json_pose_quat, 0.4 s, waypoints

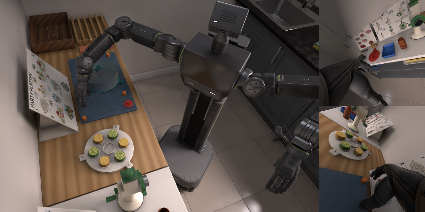R 419 -509 104, 0 1 -100, 92 38 1, 63, tips 12 1 104, 20 77 106, 6 77 105, -8 34 55, -18 33 50. L 417 400 312, 0 0 -100, -100 0 0, 81, tips 13 10 103, 18 -89 104, 3 -90 105, -11 -90 102, -24 -88 86. Base. Camera 919 171 1062, -56 -28 -78, -52 85 8
{"right": {"position": [0.419, -0.509, 0.104], "rotation": [0.001, -0.556, -0.832, -0.004], "gripper": 0.063, "thumb": [0.012, 0.001, 0.104], "index": [0.020, 0.077, 0.106], "middle": [0.006, 0.077, 0.105], "ring": [-0.008, 0.034, 0.055], "little": [-0.018, 0.033, 0.050]}, "left": {"position": [0.417, 0.400, 0.312], "rotation": [0.001, 0.707, -0.707, 0.000], "gripper": 0.081, "thumb": [0.013, 0.010, 0.103], "index": [0.018, -0.089, 0.104], "middle": [0.003, -0.090, 0.105], "ring": [-0.011, -0.090, 0.102], "little": [-0.024, -0.088, 0.086]}, "base": [0.000, 0.000, 0.000]}

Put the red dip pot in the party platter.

{"right": {"position": [0.329, -0.641, 0.118], "rotation": [0.000, -0.740, -0.673, 0.000], "index": [0.019, 0.077, 0.105]}}
